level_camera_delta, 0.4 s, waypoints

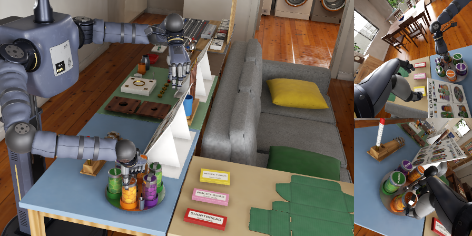R -110 919 1207, 1 100 0, 20 0 98, 36, tips 16 12 124, 16 80 125, 7 45 63, -10 43 56, -22 41 51. L 28 620 1437, 0 100 0, -24 0 97, 66, tips 15 -6 124, 24 -87 125, 6 -88 125, -10 -40 66, -21 -39 60. Base. Camera 1034, 3 48 88, 100 -7 0

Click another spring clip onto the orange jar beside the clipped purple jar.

R499515500500499501485t503538491i503464490m500500500r500500500l501499501 L501501500500500500501t500500500i500500500m501500501r500500499l500500500 B500500500
